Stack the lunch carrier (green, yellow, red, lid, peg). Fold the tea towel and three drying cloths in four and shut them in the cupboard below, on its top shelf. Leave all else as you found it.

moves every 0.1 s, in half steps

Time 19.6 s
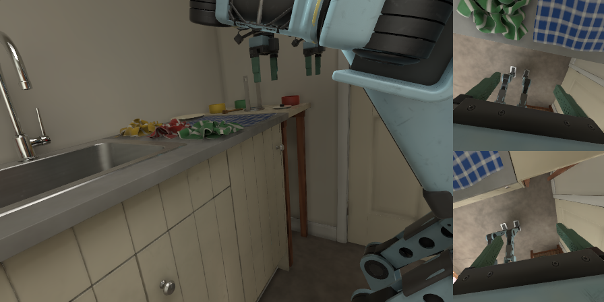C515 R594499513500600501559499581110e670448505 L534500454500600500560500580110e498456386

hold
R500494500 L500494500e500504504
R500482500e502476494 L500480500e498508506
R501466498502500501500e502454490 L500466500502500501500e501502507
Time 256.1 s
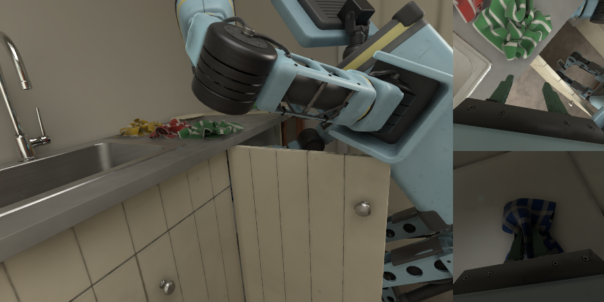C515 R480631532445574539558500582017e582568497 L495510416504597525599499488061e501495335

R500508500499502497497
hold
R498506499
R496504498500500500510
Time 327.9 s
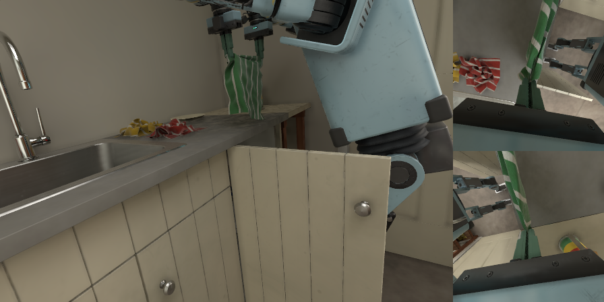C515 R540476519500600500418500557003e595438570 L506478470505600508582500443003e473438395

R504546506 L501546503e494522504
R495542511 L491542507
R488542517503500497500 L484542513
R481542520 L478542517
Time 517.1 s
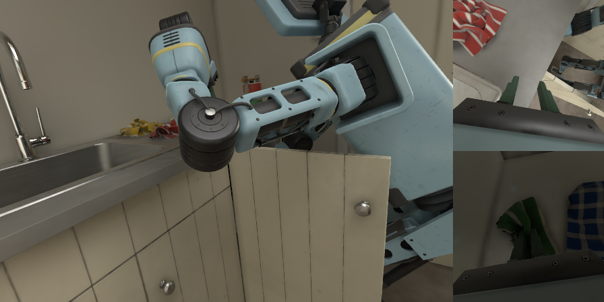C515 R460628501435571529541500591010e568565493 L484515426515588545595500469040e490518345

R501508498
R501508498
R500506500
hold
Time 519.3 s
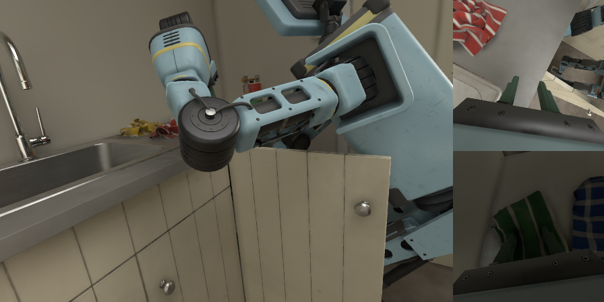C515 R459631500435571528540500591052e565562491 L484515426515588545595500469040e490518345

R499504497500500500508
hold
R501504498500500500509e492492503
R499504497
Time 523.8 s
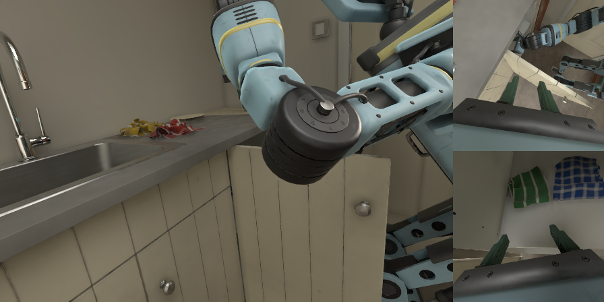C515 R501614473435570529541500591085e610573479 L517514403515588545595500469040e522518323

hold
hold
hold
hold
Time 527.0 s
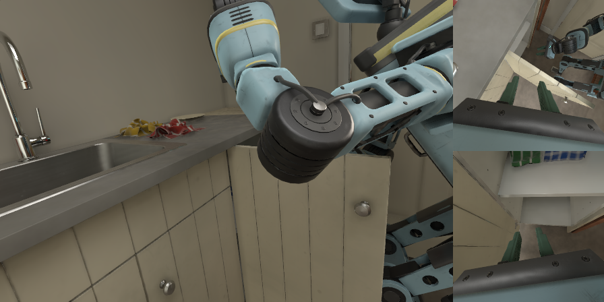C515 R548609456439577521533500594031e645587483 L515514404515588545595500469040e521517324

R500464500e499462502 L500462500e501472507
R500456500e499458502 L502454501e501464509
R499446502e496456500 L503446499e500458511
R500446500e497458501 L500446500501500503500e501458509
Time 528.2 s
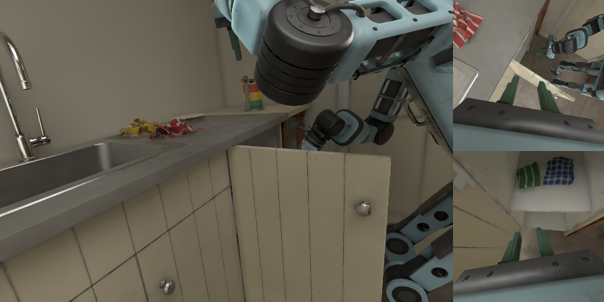C515 R547579457438576521533500594031e644559484 L516484404514588546595501469040e522491327

R500462500e502452501 L500460500e509460499
R500460500e502450501 L500460500e509458499
R500462500e502450501 L500460500e511458500
R503468499e504450500 L500468500e513462499
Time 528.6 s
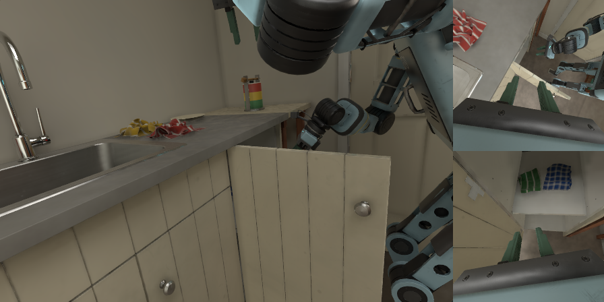C515 R547571457438576521533500594031e644548484 L516476404514588546595501469040e524482328

R505482498501500498500e509450499 L499482502e518468494
R503494497499500497500e507468499 L497494501499500497500e512482497
R503504497e503490499 L497502501e504498502
hold
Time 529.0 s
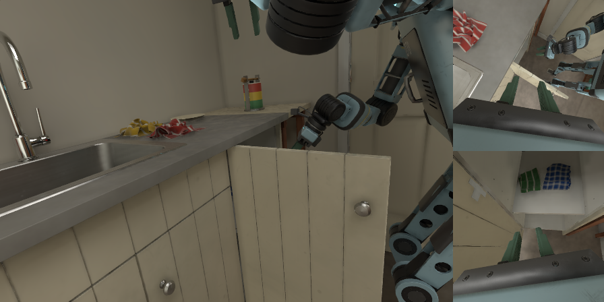C515 R548568456439577521533500594031e646541484 L515473404516588545595499469040e527478327

hold
L501494498
hold
L500500500
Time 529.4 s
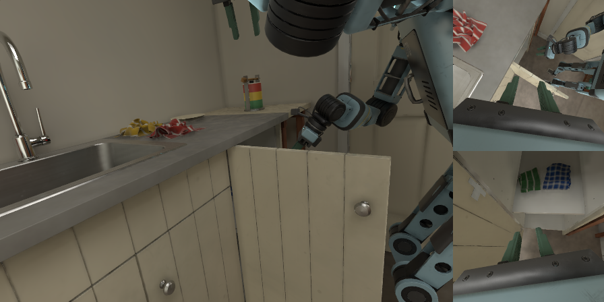C515 R548568456439577521533500594031e646541484 L515473404516588545595499468040e527478327

L501502503499502502500
L499504506498506504500e499494502
L497508512496508505500e497488503
L496516514496512505500e497484503
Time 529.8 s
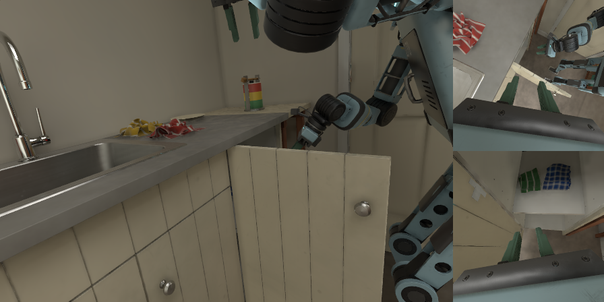C515 R548568456439577521533500594031e646541484 L515475406515589542593501464040e526477328

L496522516493514506500e496484505
L495524517492516508500e496478505
R500500500 L494530519492520509500e495478507
L490534518492522509500e496476505
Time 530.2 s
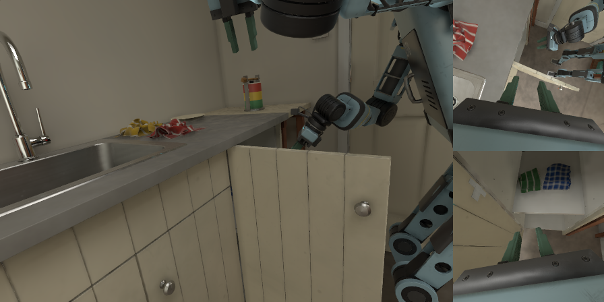C515 R548568456439577521533500594031e646541484 L514481410516592535587504451040e525473329

L487540514490522509500e496474505
L485542509490522509500e497474503
L483544504488522508500e497474503
L480544500487520510500e498472499
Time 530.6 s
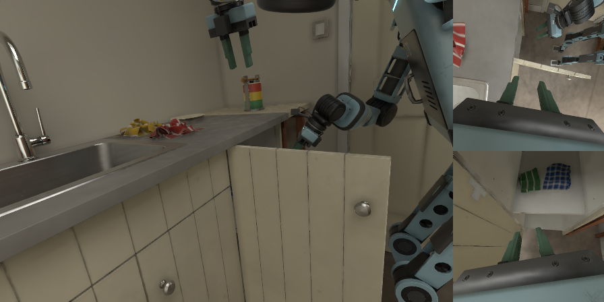C515 R548568456439577521533500594031e646542484 L510491411515596524577504437040e524468330

L480544496489520511500e500474500
L478542491490520509500e501476498
L478538486491518507500e501476498
L478536484490514504500e500480500
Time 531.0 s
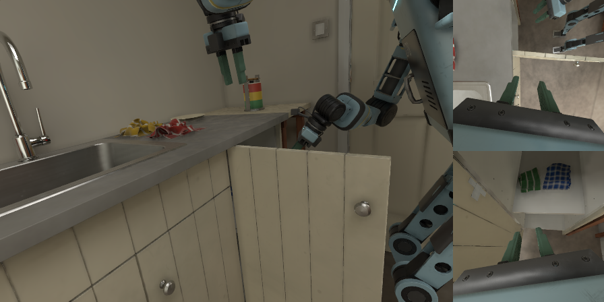C515 R548568456439577521533500594031e646541484 L506500409512598514567502426040e524462330

L481528483491512505500e501482498
L484524487493510506500e501486498
L486518487494508504500e501490498
L491512490e501494498
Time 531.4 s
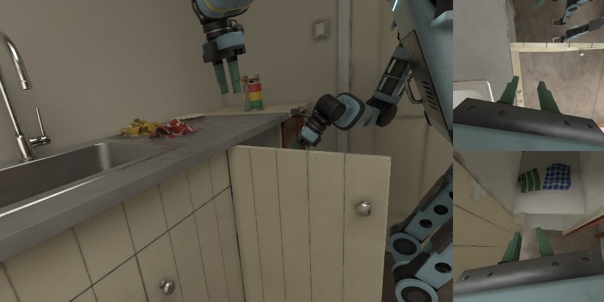C515 R548568456439577521533500594031e646542484 L502505406510599508562500421040e524459330

L495506496497502501500e501498498
Le501496503
L500500500
hold
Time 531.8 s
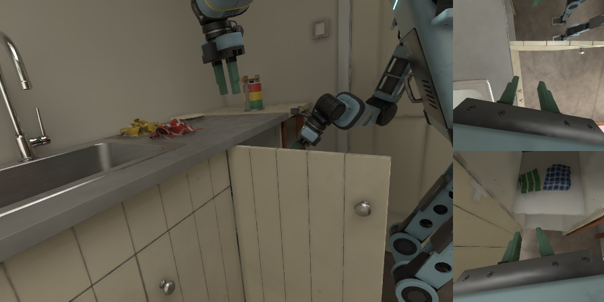C515 R548568456439577521533500594031e646541484 L502506405510599507561500421040e525458330

hold
hold
R498498499500498500500
R493496495501494498500
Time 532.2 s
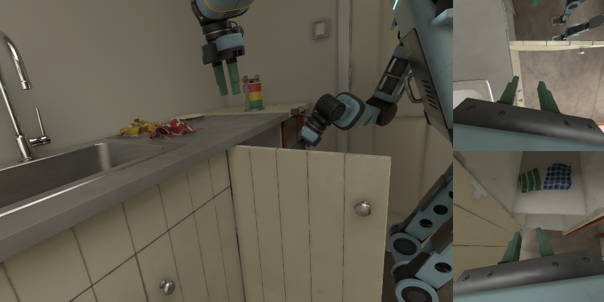C515 R547568456439577520532500595031e646541484 L502506405510599507561500421040e525458330

R488492493502490496500
R483488488502486496500e474490515
R480486485502482494500e466484523
R477482483502478494500e459480524
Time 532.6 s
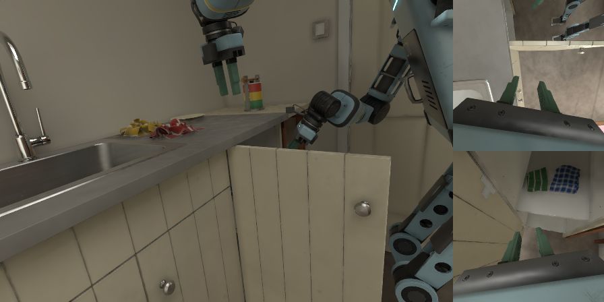C515 R544565453440579515520497598031e640539487 L502506405510599507561500421040e525459330

R474476480501472492500e454472526
R474474480502468490500e451466529
R474468480504466491500e445458531
R476466479507464490500e443454532
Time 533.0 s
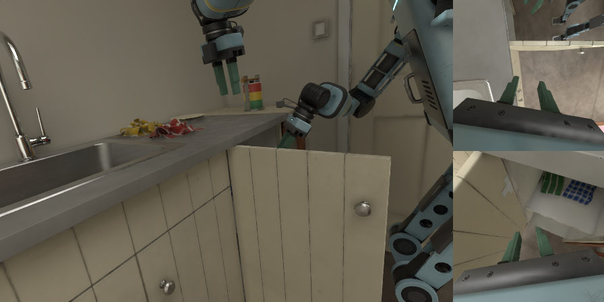C515 R538559449443582503496494600031e630532493 L502506405510599507561500421040e525459330

R478462480507460488500e440446533
R479458482508458486500e440438533
R484454487508460486500e443432532
R489452489508460486500e447428532
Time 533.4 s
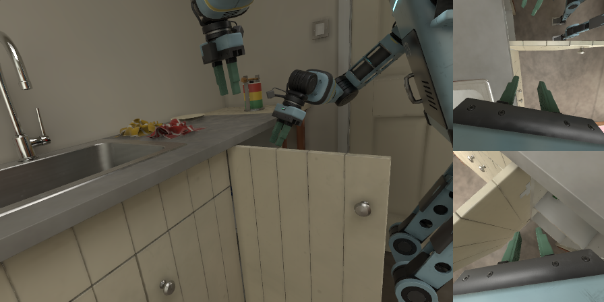C515 R534549445453588492465490593031e617518500 L502506405510599507561500421040e525459330

R494448493508460486500e450422531
R497444497508460486500e453416528
R500444500508462486500e457414525
R504442502506464485500e463412521
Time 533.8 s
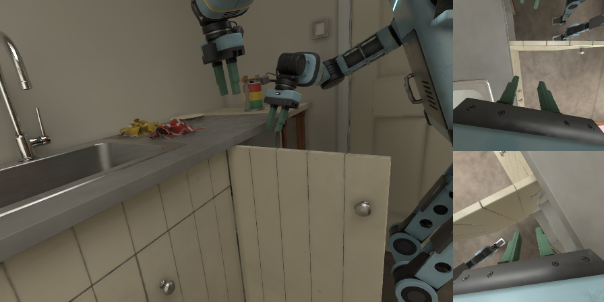C515 R534537444465593486438489578031e607501506 L502506405510599507561500421040e525459330

R506440502506466485500e469414517
R507436503505468487500e473412512
R512440503505472487500e478418510
R511440505503476488500e484422506
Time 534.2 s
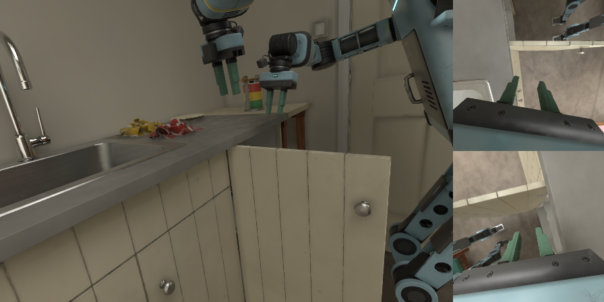C515 R536524445478596484421493561031e601482509 L502506405510599507561500421040e525459330

R512444503503478488500e490428504
R511446505502480490500e492432503
R512454503501484492500e497442503
R510458502501486494500e499450502
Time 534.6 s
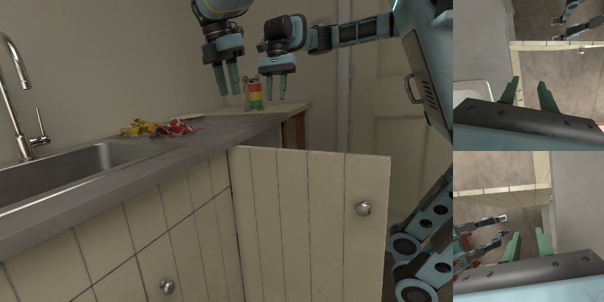C515 R538514445486598482414497550031e599467510 L502506405510599507561499421040e525459330

R508464501500488496500e500458500
R506474501500492496500e500470500
R504480500499496497500e500478500
hold
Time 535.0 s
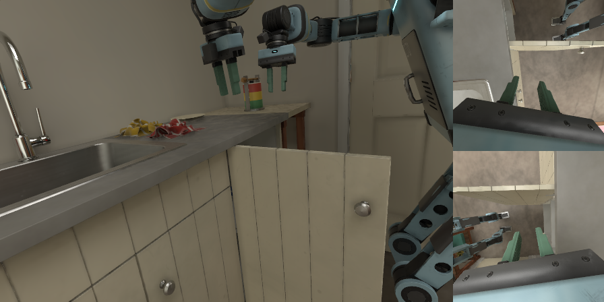C515 R540507445490598481410500544031e599460510 L502506405510599507561500421040e524459330

R500496500
hold
R500500500
hold
B502500500
